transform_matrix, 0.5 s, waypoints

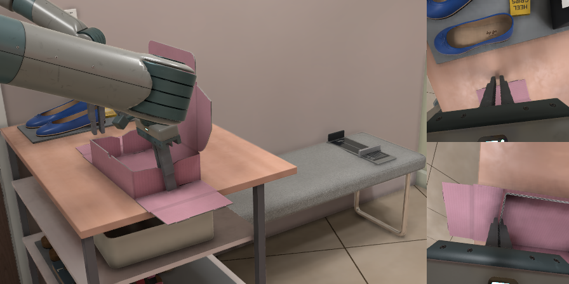R 585 29 761, 14 2 -99, -12 99 0, 2. L 528 460 777, -1 7 -100, 100 2 -1, 12. Base. Camera 178 -1142 1331, 38 85 -36, 90 -42 -5
right matrix: -0.983 -0.121 0.141 0.585 -0.119 0.993 0.017 0.029 -0.142 0.000 -0.990 0.761; gripper: 0.002
left matrix: -0.019 1.000 -0.009 0.528 0.997 0.020 0.071 0.460 0.072 -0.008 -0.997 0.777; gripper: 0.012
base: 0.000 0.000 0.000

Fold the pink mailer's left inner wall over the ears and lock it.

right matrix: -0.983 -0.120 0.142 0.585 -0.119 0.993 0.015 0.028 -0.143 -0.002 -0.990 0.753; gripper: 0.000
left matrix: -0.019 1.000 -0.012 0.529 0.997 0.020 0.069 0.459 0.069 -0.011 -0.998 0.773; gripper: 0.010
